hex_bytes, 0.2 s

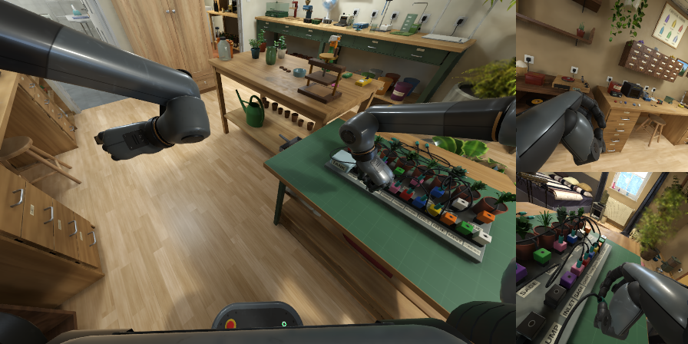R 377 459 363, 14 98 16, 64 3 -76, 0, tips 17 34 107, 25 57 109, 6 45 63, -14 43 56. L -336 264 347, -62 55 55, 72 13 68, 0, tips 13 -41 106, 24 -53 108, 6 -44 71, -13 -41 63. Base. Head -1 47. Camera 528, 0 74 68, 100 0 0

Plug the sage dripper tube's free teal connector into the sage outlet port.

88D81D7E182B97B919FE8800800800800800800800800800800800800800800800800800800FFF83275C7A67F98997A38007F97C88027F17DD800800800800800
